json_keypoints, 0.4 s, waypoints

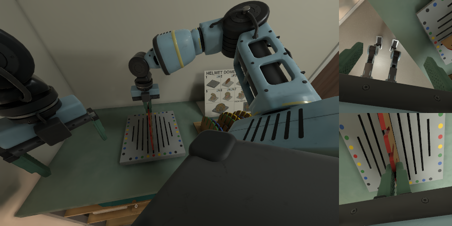R 522 -314 185, 2 -3 -100, -63 -78 1, 6. L 432 -30 279, 0 0 -100, 0 -100 0, 110. Base. Head -49 40. Camera 171 -64 519, 50 -57 -64, -75 -66 0
{"right": {"points": [519.7, -310.9, 305.4, 529.8, -304.4, 185.3, 513.7, -324.2, 185.6]}, "left": {"points": [431.6, -30.5, 399.2, 431.7, -95.5, 279.2, 431.5, 34.5, 279.2]}, "base": [0.0, 0.0, 0.000], "head": [-0.851, 0.700]}

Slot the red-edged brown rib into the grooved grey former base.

{"right": {"points": [518.9, -310.8, 299.9, 527.4, -306.6, 179.8, 514.8, -322.2, 180.0]}, "left": {"points": [431.3, -30.3, 399.8, 431.4, -95.4, 279.9, 431.2, 34.6, 279.8]}, "base": [-0.1, 0.0, 0.000]}
